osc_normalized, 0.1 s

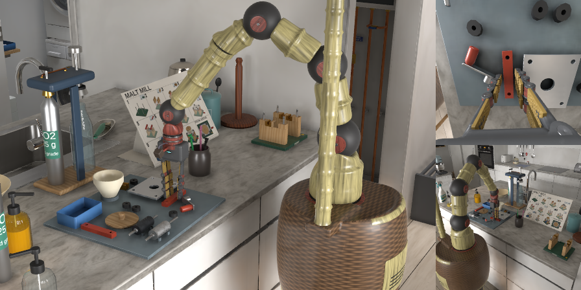R 523 191 39, 0 0 -100, 99 15 0, 31. Base. Camera -794 1714 990, 56 -75 -36, -80 -60 0

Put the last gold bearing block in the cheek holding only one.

[0.004, 0.000, 0.061, 0.000, 0.000, 0.000, 0.45, 0.000, 0.000, 0.000]
